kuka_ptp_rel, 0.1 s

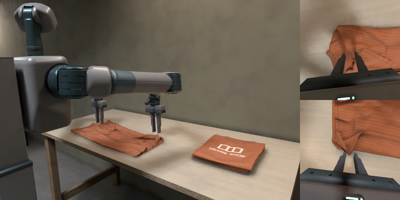R joints 85 23 -101 80 -94 80 -120, 680 -136 47, -2 -6 -100, 5 100 -6, 31. L joints 88 51 -105 99 84 -75 -130, 604 339 45, 0 3 -100, 0 -100 -3, 37. Torso joints 711. Base. Camera -356 -938 503, 76 62 -19, 63 -78 -3

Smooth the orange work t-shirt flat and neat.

R: PTP_REL {A1 -0.47, A2 -0.10, A3 -0.15, A4 -0.26, A5 -0.34, A6 -0.41, A7 -0.04}
L: PTP_REL {A1 -0.55, A2 0.00, A3 -0.09, A4 -0.17, A5 -0.40, A6 0.46, A7 -0.02}
